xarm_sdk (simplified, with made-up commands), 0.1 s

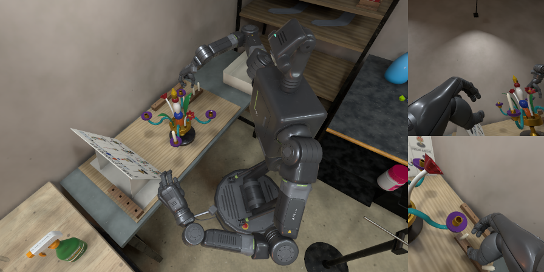R 340 -425 1045, -1 7 -100, 90 -44 -3, 31, tips 15 24 125, 23 69 126, 7 70 126, -10 40 66, -22 39 59. L 452 169 1116, 11 -92 -38, -46 29 -84, 26, tips 15 -26 124, 24 -67 125, 7 -68 125, -10 -40 66, -21 -39 60. Base. Camera 349 559 1876, -5 -59 -80, -99 14 -4
right.set_servo_cartesian([339.6, -424.7, 1044.7, -178.0, -3.2, 63.9])
right.set_gripper_position(272)
right.move_thumb(14.6, 23.8, 124.8)
right.move_index(23.4, 69.2, 125.7)
right.move_middle(6.5, 69.7, 125.7)
right.move_ring(-9.6, 40.3, 65.8)
right.move_little(-21.5, 39.5, 59.5)
left.set_servo_cartesian([451.7, 169.1, 1115.7, -114.6, -23.2, -163.3])
left.set_gripper_position(231)
left.move_thumb(14.7, -26.1, 124.0)
left.move_index(23.7, -66.7, 125.2)
left.move_middle(7.0, -67.6, 124.7)
left.move_ring(-9.5, -40.1, 65.7)
left.move_little(-21.2, -39.0, 59.5)
base.move(0.0, 0.0, 0.0)

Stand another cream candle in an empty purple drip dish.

right.set_servo_cartesian([364.9, -440.0, 999.2, -180.2, -0.4, 64.6])
right.set_gripper_position(271)
right.move_thumb(14.7, 23.7, 124.8)
right.move_index(23.4, 69.7, 125.7)
right.move_ring(-9.6, 40.4, 65.1)
right.move_little(-21.0, 39.5, 58.9)
left.set_servo_cartesian([452.1, 169.2, 1115.4, -114.6, -23.2, -163.3])
left.move_thumb(14.7, -26.2, 124.0)
left.move_index(23.7, -66.7, 125.3)
left.move_middle(6.9, -67.7, 124.7)
left.move_ring(-9.6, -40.2, 65.8)
left.move_little(-21.0, -39.0, 59.6)
base.move(-0.1, 0.0, 0.0)
